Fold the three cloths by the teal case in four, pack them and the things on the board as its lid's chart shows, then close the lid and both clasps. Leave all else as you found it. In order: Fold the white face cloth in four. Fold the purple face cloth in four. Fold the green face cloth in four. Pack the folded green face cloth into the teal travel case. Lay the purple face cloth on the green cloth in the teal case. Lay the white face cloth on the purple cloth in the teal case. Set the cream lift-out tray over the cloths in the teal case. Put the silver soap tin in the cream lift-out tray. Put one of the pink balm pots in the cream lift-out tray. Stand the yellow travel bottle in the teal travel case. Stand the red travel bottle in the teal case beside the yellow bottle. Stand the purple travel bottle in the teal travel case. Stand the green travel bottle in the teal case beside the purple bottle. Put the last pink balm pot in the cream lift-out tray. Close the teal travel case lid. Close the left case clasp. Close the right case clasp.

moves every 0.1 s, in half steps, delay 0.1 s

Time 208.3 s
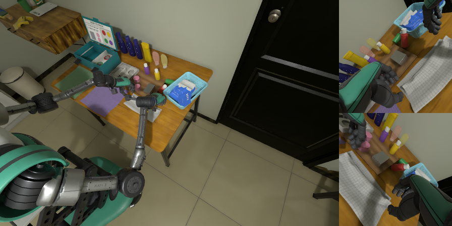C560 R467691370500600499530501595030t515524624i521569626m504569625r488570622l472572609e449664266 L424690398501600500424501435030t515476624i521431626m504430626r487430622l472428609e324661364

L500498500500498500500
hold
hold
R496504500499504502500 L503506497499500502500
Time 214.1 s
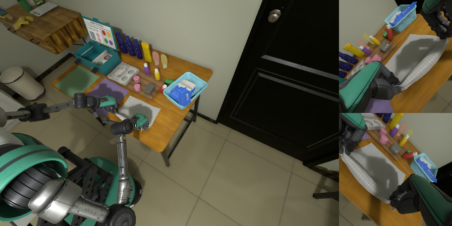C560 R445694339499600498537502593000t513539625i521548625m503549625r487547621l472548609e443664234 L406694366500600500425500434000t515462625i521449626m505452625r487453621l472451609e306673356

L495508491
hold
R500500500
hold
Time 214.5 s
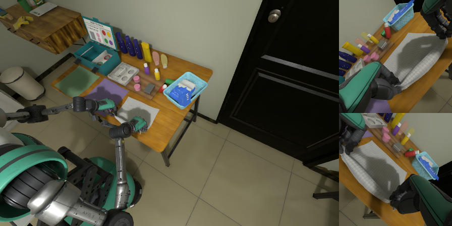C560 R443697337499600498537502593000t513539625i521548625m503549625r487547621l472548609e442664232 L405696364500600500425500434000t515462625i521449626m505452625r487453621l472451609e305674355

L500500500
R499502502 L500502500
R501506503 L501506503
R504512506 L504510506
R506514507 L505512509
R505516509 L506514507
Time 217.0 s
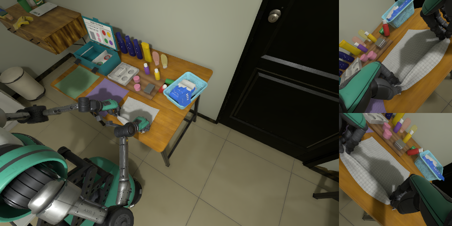C560 R445703340499600498536502593000t514539624i521549625m504549625r487547621l472549609e441666234 L407701367500600500425500434000t515462625i521449626m505452626r487453621l472451609e305675355

Rt502497498i500512500m500511500r499517502l497518501 Lt500502497i500490500m499486500r499479502l498483501
Rt501481500i500523501m498522501r500525500l500525500 Lt500517499i500478500m499476500r500479500l499476500
Rt502477501i499521500m499519500r500520500l501519499 Lt500522500i499479500m500480500r500480500l501483499
Ri499517500m500514500r501510499 Li499481499m500486500r501490498l501490499
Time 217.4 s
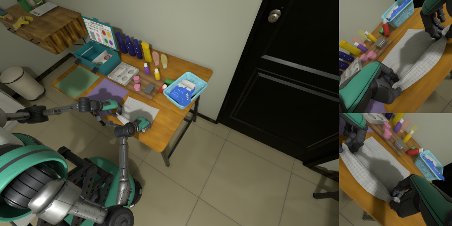C560 R445703340499600498536502593019t515531624i522564626m504564626r487567622l470569610e441666234 L407702367500600500425500434019t515469624i522436626m504435625r487433623l470431610e305675355

Rt500493500i499507499m500507499r501504499l502505499 Lt500507500i499488498m500493500r501495499l502494499
Ri500502500m500503500l501503500 Lm500497500
Li500501500l501498500
Li500504501
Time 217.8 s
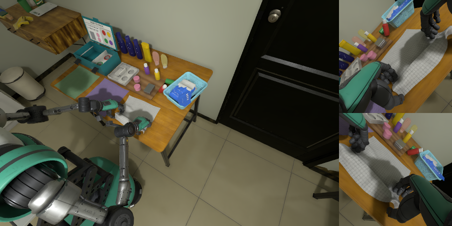C560 R445703340499600498536502593041t515519624i521575625m504574625r488574621l472577609e441666234 L407702367500600500425500434043t515481624i521421624m504426625r488425622l472423609e305675355

hold
hold
hold
R500490500t500502500i500498500m500499500r500499500 L500490500t500499500m500501500r500501500l500501500
R501482498t500505500i500495500m500495500r500495500l500496500 L500480500t500495500i501504500m500505500r500505500l500505500
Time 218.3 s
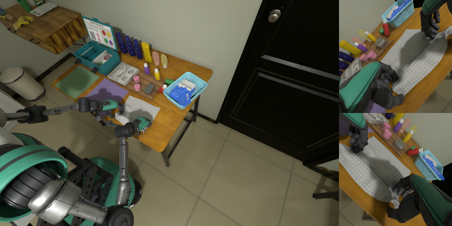C560 R445703340499600498536502593040t515519624i521574625m504574625r488575621l472577609e441666234 L407702367500600500425500434041t515481624i520425625m504426625r488425622l472423609e305675355

R500472500t500505500i500495500 L502472501500498500500
R503470503500496500500t500504500i500496500m500495500r500495500l500496500 L504470502500496500500t500496500i500504500m500505500r500505500l500505500
R511472515500490500500m500499500r500495500l500494500 L509470510500492500500t500497500i500504500
R518476529500486500500t500510498i500494498m500498499r500497500l500496500 L517474522500488500500t500497500i500501500m500501500r500504500l500504500
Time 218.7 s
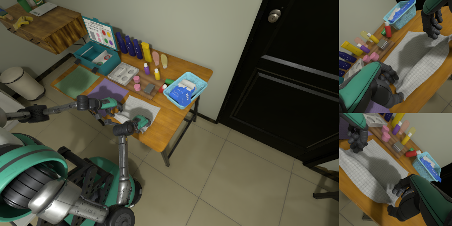C560 R445698341499600498534502594030t515524624i521569626m504568625r488569621l472572609e444665236 L407696367500600500426500432031t515476624i521430625m504431625r488431622l472429609e308674356

R523486538500488500500t500499500i500499500m500500501r499500500l500499500 L522486529502488501500t501488497i500505499m500503499r500501500l500501500
R527496540500490500500t500506499i500496499m500498500r500502500 L526496531502490501500t500498500i499500500m500501500r500499500
R525506539t500496501i500503501m500501500 L523506532500494500500t500493498i500504499m500503499l500499500
R522514535t500498501m500500499 L521516528t499505502i500499501m500499501l500499500
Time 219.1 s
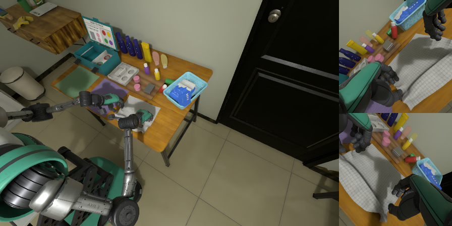C560 R451695349500600498526502596023t515528623i521565625m504567625r488568621l472570609e447665244 L412694373500600500432500427022t516470623i521433625m504433625r488432622l472431609e314672357

R514524523m500501500 L513526516
R506530511 L504528506
R499530502 L500528500t500502500m500499500
R498524499 L498524499
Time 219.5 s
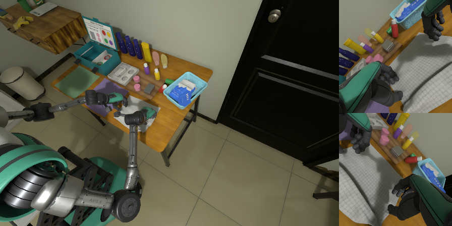C560 R453701353499600498526502597028t515525625i521568625m504568625r488569621l472570609e445667247 L414699376500600500432500427026t515474625i521432625m504433626r488431622l472430609e314672356

R501514498
hold
R500500500 L500500500
hold
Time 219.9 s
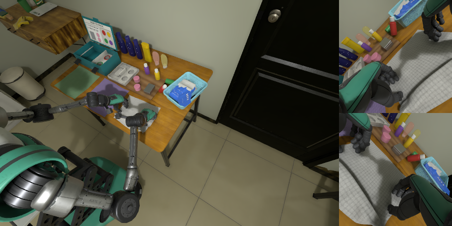C560 R453703353500600498526502597028t515525625i521568625m504568625r488569621l472570609e445667247 L414701376500600500432500427027t515474624i521432625m504432625r488431622l472430609e313673355

hold
R500502500 L500502500
R500504500 L500504500
R501506498 L500506500
Rt500501500 L500506500
hold
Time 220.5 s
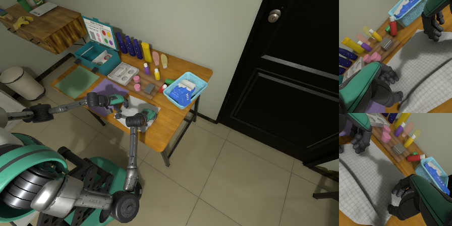C560 R453704353500600498526502597028t515525625i521568625m504568625r488569621l472570609e445667247 L414702376500600500432500427027t515474624i521432625m504432625r488431622l472430609e313673355

R500508500
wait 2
Rt500504500i500497500m500498500r500498500l500497500 Lt500497500i500503500m500503500r500503500l500503500
R500506500t500506500i500495500m500495500r500495500l500495500 Lt500495500i500505500m500505500r500505500l500505500
R500506500497500501500i500495500l500495500 Li500505500m500505500r500505500l500505500
Rt500506500i500495500m500495500r500495500l500494500 Lt500495500i500506500m500505500r500505500l500505500
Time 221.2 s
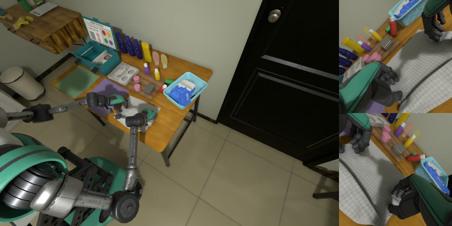C560 R453704353499600498526502597020t515529625i521564625m504564625r488565621l472566610e445667247 L414702376500600500432500426020t515471624i521436626m504436625r488436622l472434609e313673355

Rt500506500i500495500m500495500r500495500l500494500 Lt500496500i500506500m500505500r500505500l500505500
Rt500505500i500495500m500495500l501494500 Lt500495500i500506500m500505500r500505500l500505500
Rt500506500i500494500m500495500r500495500l501494500 Lt500495500i500506500m500505500r500505500l500506500
Rt500506499i500494500m500495500r500495500l500494500 Lt500495500i500506500m500505500r500505500l500506500
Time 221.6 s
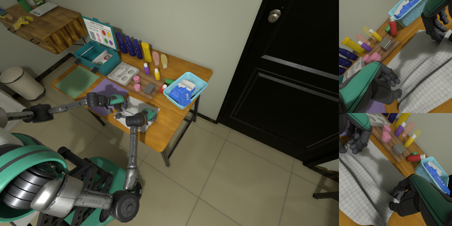C560 R453704353499600498526502597010t515534625i521559626m504559625r488560621l472559610e445667247 L414702376500600500432500427011t515467625i521442626m504441626r488441622l472440609e314673355

Rt500507499i500494500m500495500r500495500l500494500 Lt501495500i500506500m500506500r500505500l500506500
Rt500506500i500494500m500495500r500495500l500494500 L498508499t500494499i500507499m500506499r500506500l501506500
R501504498i500494499m500495500r500495500l500494500 L498506499t500494499i500508498m500506499r500506500l501506500
R501496498t500506500i500493498m500495500r500495500 L498496499t500494499m500506499r500506500l500505500
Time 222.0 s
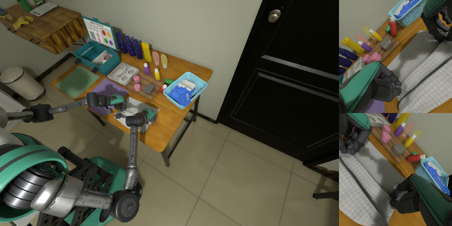C560 R453703353499600498526502597000t515539625i521553626m504553625r488554622l472552610e445667247 L414702376500600500432500426001t515463625i521448626m504447626r487448622l472447610e313673355

R501484498t500507499m500495500r500495500 L500484500t500498499i500503499m500502499
R500466500t501506499i499496499m500499500r500496500 L502468501t501485495i499507497m500504498
R498454499t502519493i498489496m500495497 L503456499t504473488i498514494m501506497
R498452499t504532485i498482492m501492495 L501450498t505466482i498519491m501508495r500501500
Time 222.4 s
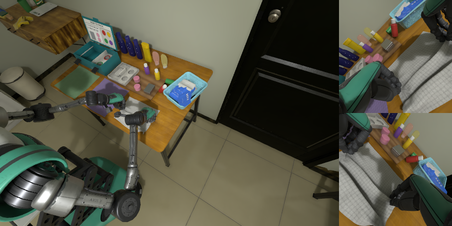C560 R453699353499600497526503596000t515540626i521552626m504551626r488548622l472549610e446667247 L414698376500600500432500426000t514459624i521451625m504451625r488452622l472451610e314672356

R497452501t505539479i498477489m501489494 L501452498t505469483i497519491
R499452502 L502452501i497518491r500498500l500499500
R503452503t506537480 L503454503t506472485m500508496r500496500l501496500
R504452506 L504452506e515480517
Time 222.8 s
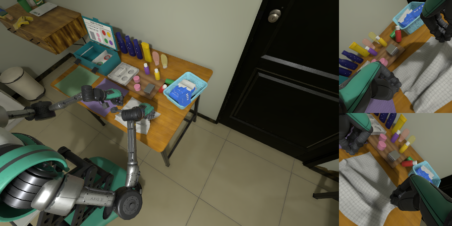C560 R453689353499600497526503597000t514543625i521552626m502549625r488547622l472549610e448665249 L415688376500600500432500427000t513454622i521451625m505450624r488452622l472451609e317670357

R505454509 L505454509l500497500e512472527
R506454511 L506454511t504481490i499513494m500506497e509464534
R507456514 L505456513t503490494i500508496m500503498e509462536
R505464513 L504462510t501498498i499503499m500501500e507466529
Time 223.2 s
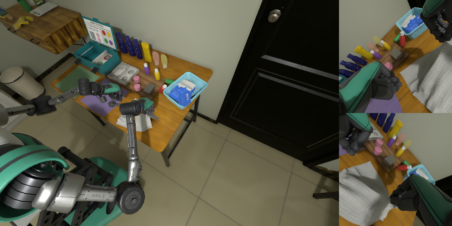C560 R454679355499600497526503596000t514543625i521552626m502549625r488547622l472549610e451662254 L416678378500600500432500427000t514453622i524452625m503450625r487449622l472447609e320665362

R503476508 L503474508t500506501i498497501m500500501e505476519
R503486503 Lm500500501e502486510
hold
L500500500
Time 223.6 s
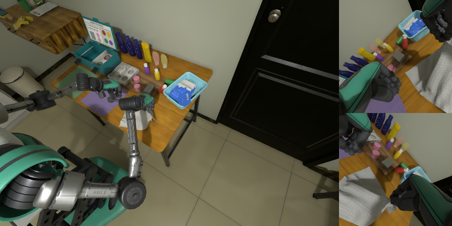C560 R455675357499600497526503597000t514543625i521552626m502549625r488547622l472549610e452661258 L416674379500600500432500427000t513456622i522450625m503450626r487449622l472447609e321659367

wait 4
Lm500500499
L501502498t500502500i501499500m500499499r500499500l500499500
L502508494500498500500t500509502i500493502m499492501r500492500l499493500
L505518489t500517502i501484502m499486501r500488500l499489500
L508528486500496500500t501519501i500481501m501486500r500485500l499484500
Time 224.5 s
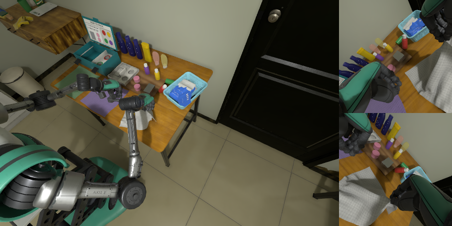C560 R455675357499600497526503597000t514543625i521552626m502549625r488547622l472549610e452661258 L417674379500600500432500426000t513459622i523448626m503448625r487447622l472445609e321659367

L509534484501496498500t501513500i499485500m501488499r500491499l501487500
L510536482501496498500t501507500i499492498m501492499r500491500l501491500
L510536482500494500500t500502501i499498499m500495500
L511536485500494500500i499500499
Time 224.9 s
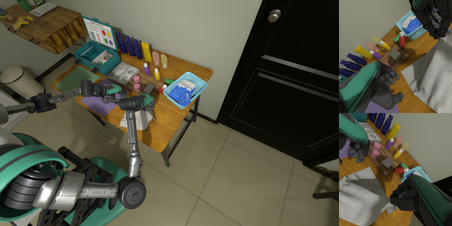C560 R455675357499600497526503597000t514543625i521552626m502549625r488547622l472549610e452661258 L419682376500600500435500424033t514478623i522429626m504431625r487431622l472428610e322663363

L510538487500496500500t501499500
L510538487500498500500t501499500
L512538488500498500500
L512538488
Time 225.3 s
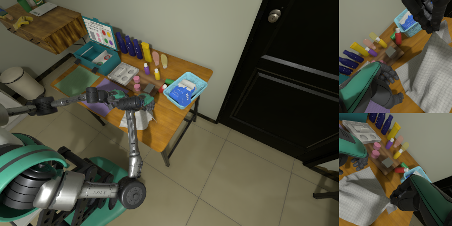C560 R455675357499600497526503597000t514543625i521552626m502549625r488547622l472549610e452661258 L421689373500600500437500422033t515477624i521429626m504429625r487429622l472427610e322665361

L510538491
L508538492
L503536497
L501530498e494504499
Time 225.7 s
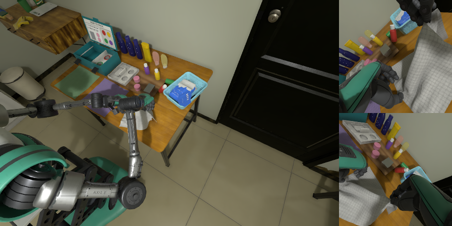C560 R455675357499600497526503597000t514543625i521552626m502549625r488547622l472549610e452661258 L423697371500600500437500422033t515477624i521429626m504429625r487429622l472427610e323667358

L498520499
hold
L500502500
hold
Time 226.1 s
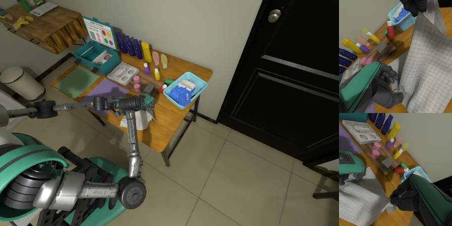C560 R455675357499600497526503597000t514543625i521552626m502549625r488547622l472549610e452661258 L423701371500600500437500422033t515477624i521429626m504429625r487429622l472427610e322668358

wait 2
L498500499
L498502499
L500504500
L500506500
L500506500
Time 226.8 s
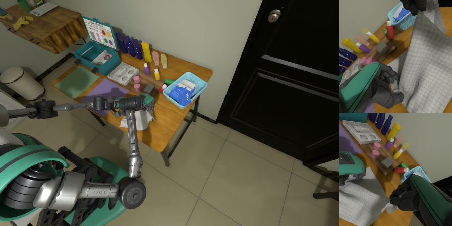C560 R455675357499600497526503597000t514543625i521552626m502549625r488547622l472549610e452661258 L423702371500600500437500422033t515477624i521429626m504429625r487429622l472427610e322668358

hold
L500508500
Lm501500500
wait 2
L498506499t500496500i500505500m500505500r500506500l500505500
hold
Lt500496500i500506500r500506500l500505500
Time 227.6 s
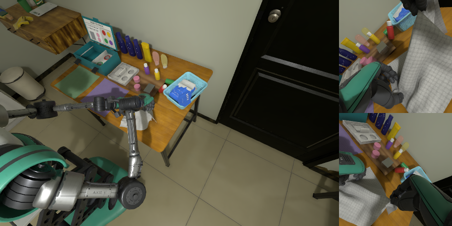C560 R455675357499600497526503597000t514543625i521552626m502549625r488547622l472549610e452661258 L423702371501600500437501422032t515477624i521430626m505430625r487430622l472428610e322668358

Lt500496500i500506500m500505500r500506500l500506500
Lt500496500i500506500m500505500r500506500l500506500
Lt500496500i500506500m500505500r500506500l500506500
Lt500496500i500506500m500505500r500506500l500506500
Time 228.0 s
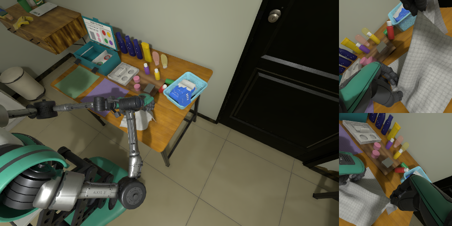C560 R455675357499600497526503597000t514543625i521552626m502549625r488547622l472549610e452661258 L423702371501600500437501422021t515472624i521437626m504437625r487438622l472436610e322668358

Lt500496500i500507499m500505500r500506500l500506500
L498506499t500496500i500507499m500505500r500506500l501506500
Lt500495500i500506500m500505500r500506499l501506500
Lt500495500i500504500m500505500r500506499l500506499
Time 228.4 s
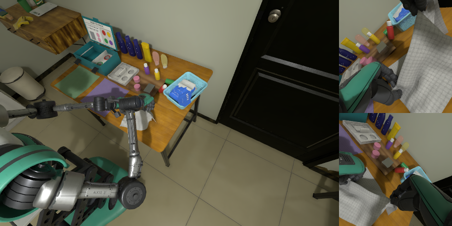C560 R455675357499600497526503597000t514543625i521552626m502549625r488547622l472549610e452661258 L423702371501600500437500422010t515469624i521444625m504443625r487446622l472443610e322668358

Lt500494500i500506500m500505500r500505500l500506499
Lt500494500i500507499m500505500
Lt501493500m500505500r500502500
Lt501496499i499503499m500501499
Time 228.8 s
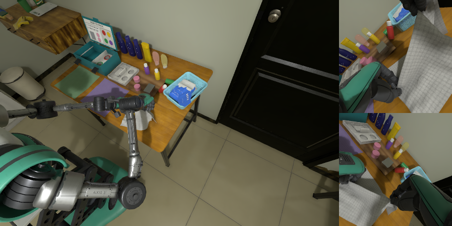C560 R455675357499600497526503597000t514543625i521552626m502549625r488547622l472549610e452661258 L423702371501600500437500422002t514465625i522448626m504448626r487452622l472450609e322668358

Lt502481494i498510496m500506497
L497506501t504468486i497517492m500510495
Lt506461481i497521490m501513494
hold
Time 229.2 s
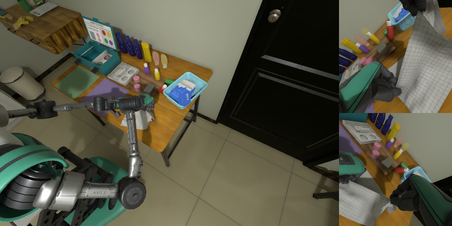C560 R455675357499600497526503597000t514543625i521552626m502549625r488547622l472549610e452661258 L423702371500600500437500422000t514464625i522451625m503449626r487453622l472451609e322668358

Lt506462481
hold
hold
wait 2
R501498503 L497498503
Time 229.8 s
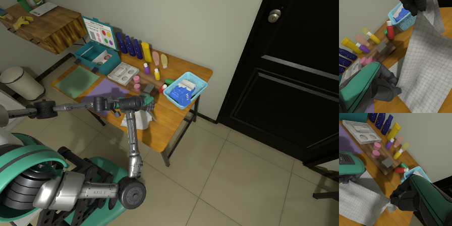C560 R455675357499600497526503597000t514543625i521552626m502549625r488547622l472549610e452661258 L423702371500600500437500422000t514463625i523450625m505449626r487453622l472451609e322668358

R501496503 L493488506
R502494505 L489476511
R503492508 L487466514
R504492510 L487462516500502500500
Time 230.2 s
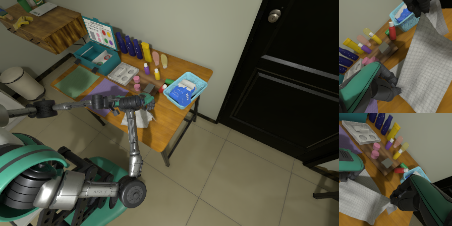C560 R455674358499600497526503596000t515543625i521552626m502549625r488547622l472549610e452661259 L422698372500600500437500422000t514463625i523450625m505449626r487453622l472451609e322667359

R506494511 L489460517500504500500
R507496509 L490462518500506500500
R507496509 L494462519500508500500
R507496509 L496462520499508502500
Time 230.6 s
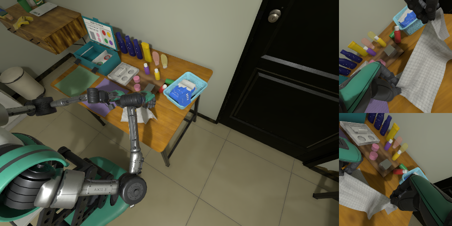C560 R457673360499600497526503597000t515543625i521552626m502549625r488547622l472549610e453661262 L419689376500600500434500425000t514463625i523450625m505449626r487453622l472451609e320665362

R506496511 L498460521499506502500
R506496511 L500460522
R506496511 L500462522
R507498509 L504462521
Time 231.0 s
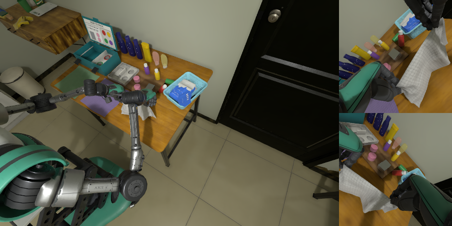C560 R458673362499600497526503597000t515544625i521552626m502549625r488547622l472549610e453660264 L419682380500600500432500427000t514463625i523450625m505449626r487453622l472451609e321662364

R507498509 L504464521e509478515
R507496509 L506464522
R507496509 L508464523
R505498509 L507470518
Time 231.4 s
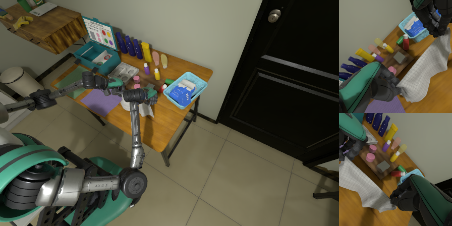C560 R459672365499600497526503597000t515544625i521552626m502549625r488547622l472549610e453660267 L421674385500600500432500427000t514463625i523450625m505449626r487453622l472451609e324657368

R504498506 L505480513
L501488507
hold
hold
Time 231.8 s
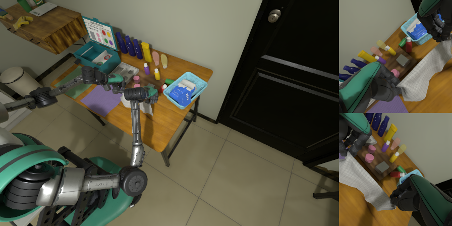C560 R460672366499600497526503597000t515544625i521552626m502549625r488547622l472549610e453660268 L422671387499600500432500427000t514463625i523450626m505449626r487453622l472451609e325655368

L500500500
hold
hold
hold
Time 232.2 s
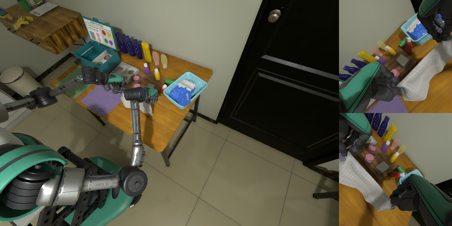C560 R460672366499600497526503597000t515544625i521552626m502549625r488547622l472549610e453660268 L422671387500600500432500427000t514463625i523450625m505449626r487453622l472451609e325655368

hold
hold
hold
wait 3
R506500507 L503500508
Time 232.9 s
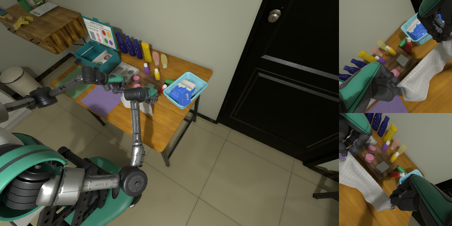C560 R460672366499600497526503597000t515544625i521552626m502549625r488547622l472549610e453660268 L422671387500600500432500427000t514463625i523450625m505449626r487453622l472451609e325655368

R510500517501502498500 L509498519500498500500
R515500530503502499500 L515498530501496498500
R521500537504504500500 L520498539501496498500
R523502542505504498500 L523500542501496498500
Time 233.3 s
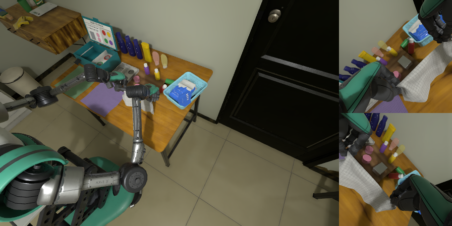C560 R462672370499600498527502596000t515544625i521552626m502549625r488547622l472549610e453659271 L424671391500600500433500426000t514463625i523450625m505449626r487453622l472451609e327654368

R522504540505504498500 L521502542503496497500
R518510534508502497500m503492495 L517510536506498496500
R514518523510500496500 L512520527508500492500
R501526498513500495500 L500526500510500491500
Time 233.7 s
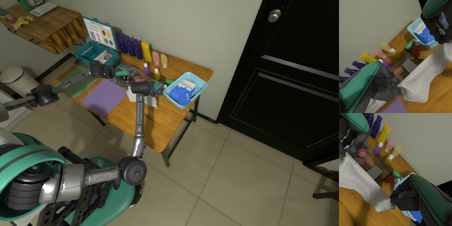C560 R466674379501600504529496596000t515544625i521552626m504549625r488547622l472549610e451659276 L429673400503600503435504424000t514463625i523450625m505449626r487453622l472451609e330651368

R487530475518500494500m501491495 L486532477514500488500
R481532462518500494500 L477532462514500487500
R480530459518500494500 L476530459514500487500e451538492
R480530461518500494500 L478530460514500488500
